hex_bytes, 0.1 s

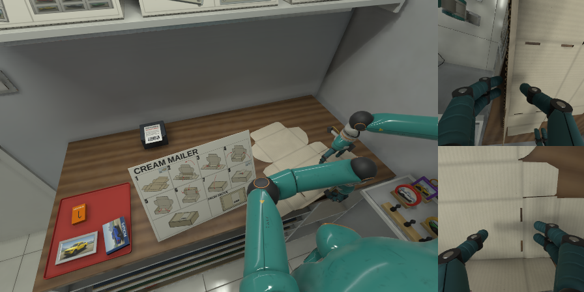R 504 705 545, -3 100 7, 86 -1 50, 77, tips 0 -48 146, 12 46 147, -12 46 147. L 438 704 382, 7 97 24, -51 -17 84, 29, tips 0 23 145, 12 -22 146, -12 -24 147. Base. Camera 1605, 1 76 65, 100 -1 0

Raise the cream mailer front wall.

800800800800800800631800800800800800800800800800800800800800800800D108007E17FE80082880280081F7FF800800800
